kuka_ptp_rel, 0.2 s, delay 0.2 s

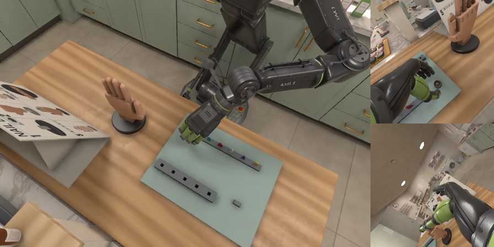R joints 22 35 20 108 -90 51 -121, 521 -299 341, 32 93 17, 94 -33 5, 96, tips 15 -12 123, 21 106 124, 4 106 125, -13 107 122, -28 104 102. L joints 61 58 -65 96 65 -53 39, 557 259 51, -1 -25 -97, -100 6 0, 48, tips 15 -16 124, 21 -78 125, 4 -78 125, -13 -79 122, -28 -81 109. Torso joints 438. Base. Camera 806 459 643, -36 -33 -87, -69 72 1

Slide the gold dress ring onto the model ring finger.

L: PTP_REL {A1 -0.07, A2 0.01, A3 -0.01, A4 -0.08, A5 0.01, A6 0.10, A7 -0.08}
L: GRIP(48.0)
